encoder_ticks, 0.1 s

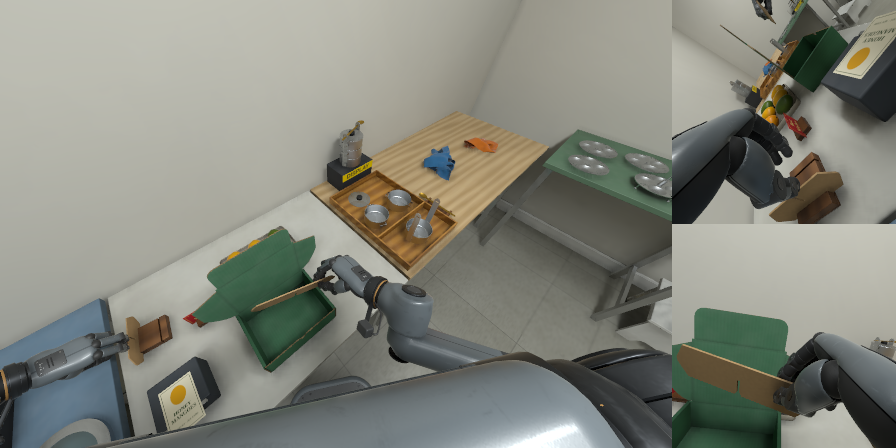R joints -14 53 -50 135 -28 -23 85, 366 -19 253, 20 61 -77, 89 21 40, 0, tips 16 41 123, 24 56 125, 6 55 124, -13 42 56. L joints -25 39 31 90 96 -80 -105, 331 529 118, 34 -5 -94, -42 89 -20, 26, tips 17 -25 123, 25 -68 125, 6 -68 125, -13 -40 67. Torso joints 820. Base. Camera 125 -14 769, 62 -11 -78, -17 -98 0
1891,2654,1479,3587,1726,1785,3014,0,16,41,123,24,56,125,6,55,124,-13,42,56,1768,2492,2404,3073,3144,1141,850,26,17,-25,123,25,-68,125,6,-68,125,-13,-40,67,820,0,0,2048

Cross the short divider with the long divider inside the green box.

2033,2726,1392,3636,1861,1627,3007,0,19,62,114,23,45,120,6,46,119,-13,42,56,1769,2492,2403,3071,3144,1141,849,26,17,-26,123,25,-68,125,6,-68,125,-13,-41,66,820,0,0,2048
